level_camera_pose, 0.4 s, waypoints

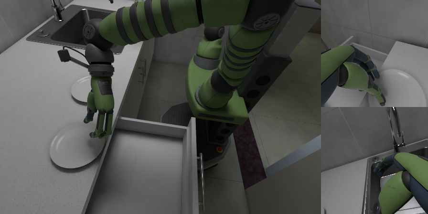R -146 302 901, -32 63 -71, -92 -1 40, 118, tips 15 -28 141, 23 110 144, 6 110 144. L -161 425 273, -37 91 -21, -62 -7 78, 39, tips 15 -14 146, 23 -68 144, 6 -68 143. Camera 1417, 8 76 65, 99 -10 0
R463576475468563429408499540118t500500500i500500500m500500500 L460606318463591479438493578039t500500500i500500500m500500500

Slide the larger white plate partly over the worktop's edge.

R464576475468563429408499540118 L458608317463591479438493578040i500499500
